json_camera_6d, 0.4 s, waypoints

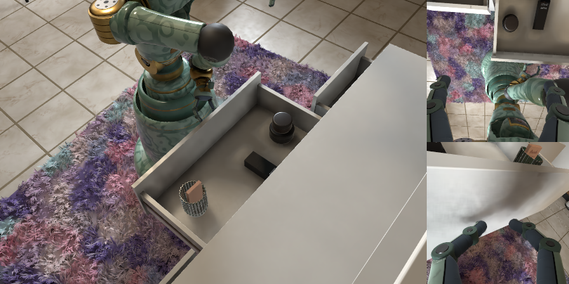R -22 -65 1085, 9 98 -20, -88 -1 -47, 20, tips 0 -16 96, 0 15 97. L 156 -327 827, 8 58 81, -66 64 -39, 83, tips 0 50 96, 0 -49 97. Camera 916, -8 -58 -81
{"right": {"position": [-0.022, -0.065, 1.085], "rotation": [0.458, -0.216, -0.862, -0.884, -0.012, -0.467], "gripper": 0.020, "thumb": [0.000, -0.016, 0.096], "index": [0.000, 0.015, 0.097]}, "left": {"position": [0.156, -0.327, 0.827], "rotation": [0.743, 0.505, -0.439, -0.663, 0.639, -0.389], "gripper": 0.083, "thumb": [0.000, 0.050, 0.096], "index": [0.000, -0.049, 0.097]}}

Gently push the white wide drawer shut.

{"right": {"position": [0.001, -0.049, 1.071], "rotation": [0.459, -0.216, -0.862, -0.884, -0.012, -0.468], "gripper": 0.021, "thumb": [0.000, -0.016, 0.096], "index": [0.000, 0.016, 0.097]}, "left": {"position": [0.156, -0.328, 0.828], "rotation": [0.744, 0.505, -0.439, -0.663, 0.640, -0.388], "gripper": 0.083, "thumb": [0.000, 0.050, 0.096], "index": [0.000, -0.049, 0.097]}}
